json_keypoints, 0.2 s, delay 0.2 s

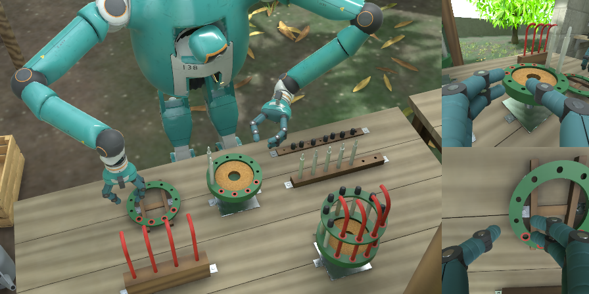R 464 -323 79, 1 0 -100, 0 100 0, 37, tips 0 -28 146, 12 27 147, -12 27 147. L 440 98 154, 78 -62 -7, -62 -78 0, 25, tips 0 22 145, 12 -21 147, -12 -20 146. Base. Camera 1363 -259 1273, -63 16 -76, 28 96 -4
{"right": {"points": [463.0, -323.4, 198.8, 464.1, -351.5, 78.7, 464.1, -294.3, 78.9], "thumb": [0.0, -27.6, 145.7], "index": [11.5, 26.5, 146.8], "middle": [-11.5, 26.8, 146.9]}, "left": {"points": [346.2, 172.0, 163.2, 425.8, 79.8, 154.4, 454.1, 115.5, 154.5], "thumb": [0.0, 21.8, 145.4], "index": [11.5, -21.1, 146.8], "middle": [-11.5, -20.5, 146.4]}, "base": [0.0, 0.0, 0.000]}

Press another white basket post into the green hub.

{"right": {"points": [462.7, -323.4, 198.0, 463.7, -351.7, 77.9, 463.7, -294.2, 78.2], "thumb": [0.0, -27.9, 145.8], "index": [11.5, 26.8, 146.8], "middle": [-11.5, 27.0, 147.0]}, "left": {"points": [347.6, 266.9, 148.8, 428.9, 176.1, 140.1, 456.6, 212.3, 140.1], "thumb": [0.0, 21.9, 145.3], "index": [11.5, -21.2, 146.8], "middle": [-11.5, -20.6, 146.4]}}
